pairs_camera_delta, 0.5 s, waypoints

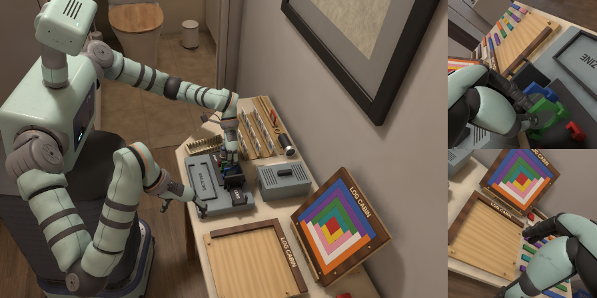R -100 152 910, -5 71 71, 100 7 0, 81, tips 13 -10 103, 18 89 104, 3 90 105. L 19 41 1263, -3 75 65, -29 -63 72, 2, tips 12 -32 104, 17 -45 105, 3 -47 105. Base. Camera 1013, 5 -71 -71

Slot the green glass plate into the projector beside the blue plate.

R: position x=+0 y=+0 z=+0 | L: position x=+0 y=-1 z=+0 rotation rx=+0.0 ry=+0.0 rz=+0.1 grip=+5 thumb thumb_x=+0 thumb_y=+3 thumb_z=+0 index index_x=+0 index_y=-3 index_z=+0 middle middle_x=+0 middle_y=-3 middle_z=+0 | base forward=+0 left=+0 turn_left=+0.0
